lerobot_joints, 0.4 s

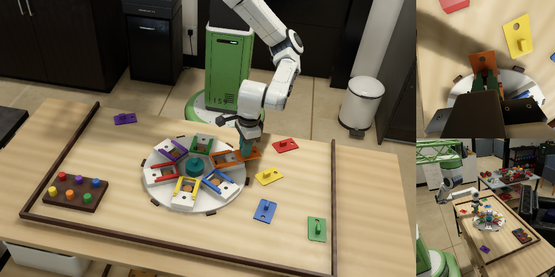R joints -119 45 111 120 -42 -97 -126, 560 163 65, 0 0 -100, 87 50 0, 11. Torso joints 504. Base. Camera 1524 223 986, -73 -14 -67, -21 98 3
{"j1.pos": -119.3, "j2.pos": 45.4, "j3.pos": 111.5, "j4.pos": 120.3, "j5.pos": -41.8, "j6.pos": -97.3, "j7.pos": -126.3, "grip.pos": 12, "t1.pos": 504.2, "forward.pos": 0.0, "left.pos": 0.0, "turn_left.pos": 0.0}

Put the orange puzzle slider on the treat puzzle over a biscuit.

{"j1.pos": -118.4, "j2.pos": 44.7, "j3.pos": 111.5, "j4.pos": 120.0, "j5.pos": -41.1, "j6.pos": -97.5, "j7.pos": -126.9, "grip.pos": 0, "t1.pos": 504.2, "forward.pos": 0.1, "left.pos": -0.1, "turn_left.pos": 0.0}
